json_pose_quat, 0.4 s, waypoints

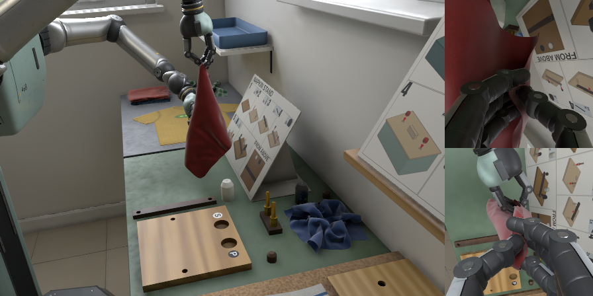R 594 103 380, 10 10 -99, 99 11 11, 0, tips 0 -3 144, 23 -4 144, 0 10 150, -23 -4 144. L 615 107 181, 44 -82 -37, 88 48 -1, 0, tips 0 8 146, 23 2 145, 0 -9 149, -23 0 146. Base. Camera 561 -1077 662, 6 90 -43, 99 -9 -6
{"right": {"position": [0.594, 0.103, 0.380], "rotation": [0.003, 0.664, 0.745, 0.070], "gripper": 0.000, "thumb": [0.000, -0.003, 0.144], "index": [0.023, -0.004, 0.144], "middle": [0.000, 0.010, 0.150], "ring": [-0.023, -0.004, 0.144]}, "left": {"position": [0.615, 0.107, 0.181], "rotation": [0.480, 0.422, 0.713, -0.288], "gripper": 0.000, "thumb": [0.000, 0.008, 0.146], "index": [0.023, 0.002, 0.145], "middle": [0.000, -0.009, 0.149], "ring": [-0.023, 0.000, 0.146]}, "base": [0.000, 0.000, 0.000]}

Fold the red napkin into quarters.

{"right": {"position": [0.593, 0.103, 0.381], "thumb": [0.000, 0.006, 0.139], "index": [0.023, -0.003, 0.145], "middle": [0.000, -0.005, 0.144], "ring": [-0.023, -0.005, 0.144]}, "left": {"position": [0.616, 0.107, 0.181], "thumb": [0.000, -0.006, 0.140], "index": [0.023, 0.005, 0.144], "middle": [0.000, 0.004, 0.144], "ring": [-0.023, 0.004, 0.144]}}
